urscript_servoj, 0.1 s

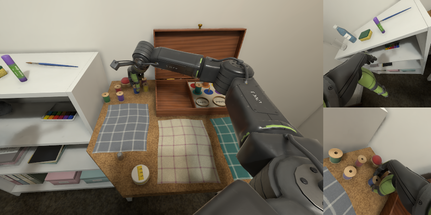R joints 88 41 -83 81 -119 68 -133, 638 -230 37, 1 0 -100, 100 -5 1, 26, tips 15 25 125, 24 66 125, 6 66 126, -10 40 66, -21 39 59. L joints 91 53 -57 107 71 -98 46, 499 251 185, 0 0 -100, -100 0 0, 96, tips 15 12 123, 21 -106 124, 4 -106 125, -13 -107 122, -28 -104 102. Torso joints 232. Base. Head -31 43. Camera 93 -43 426, 62 -38 -68, -52 -85 0
servoj([1.5408, 0.7123, -1.4508, 1.4116, -2.0701, 1.1896, -2.3280]) # right
rq_move(185) # right
set_thumb([0.015, 0.025, 0.125]) # right
set_index([0.024, 0.066, 0.125]) # right
set_middle([0.006, 0.066, 0.126]) # right
set_ring([-0.010, 0.040, 0.066]) # right
set_little([-0.021, 0.039, 0.059]) # right
servoj([1.5861, 0.9295, -0.9985, 1.8701, 1.2367, -1.7135, 0.8105]) # left
rq_move(0) # left
set_thumb([0.015, 0.012, 0.123]) # left
set_index([0.021, -0.106, 0.124]) # left
set_middle([0.004, -0.106, 0.125]) # left
set_ring([-0.013, -0.107, 0.122]) # left
set_little([-0.028, -0.104, 0.102]) # left
set_torso([0.232])
set_base([0.000, 0.000, 0.0000])
set_head([-0.5472, 0.7525])

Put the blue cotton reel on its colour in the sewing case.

rq_move(193) # right
set_thumb([0.015, 0.028, 0.124]) # right
set_index([0.023, 0.066, 0.125]) # right
set_middle([0.006, 0.064, 0.125]) # right
set_ring([-0.010, 0.041, 0.065]) # right
set_little([-0.021, 0.039, 0.060]) # right
set_base([0.000, 0.000, 0.0002])
